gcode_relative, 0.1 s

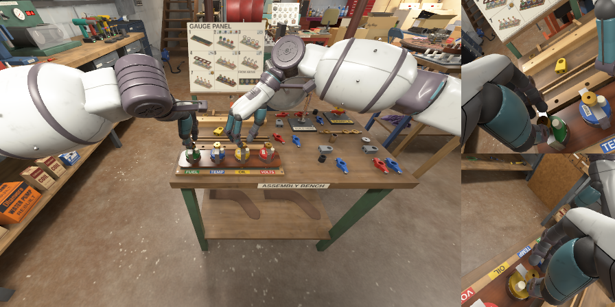R 689 -43 117, -1 6 -100, -40 91 5, 19, tips 21 38 153, 34 78 155, 9 77 154. L 686 132 115, 5 -1 -100, -100 -1 -5, 19, tips 21 -38 153, 34 -78 155, 9 -78 154. Base. Head 0 43. Camera 261 0 450, 73 0 -68, 0 -100 0

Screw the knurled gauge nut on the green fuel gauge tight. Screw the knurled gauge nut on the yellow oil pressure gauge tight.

T1 G91 G1 X-0.4 Y0.6 Z-4.1 A0.1 B-0.2 C11.0 S17.3
T1 M100 (thumb) -0.1 2.0 0.0
T1 M100 (index) -1.0 -1.6 0.0
T2 G91 G1 X0.1 Y0.1 Z-4.5 A0.1 B-0.1 C11.1 S17.3
T2 M100 (index) 0.0 2.1 0.0
T2 M100 (middle) 0.0 1.1 0.0
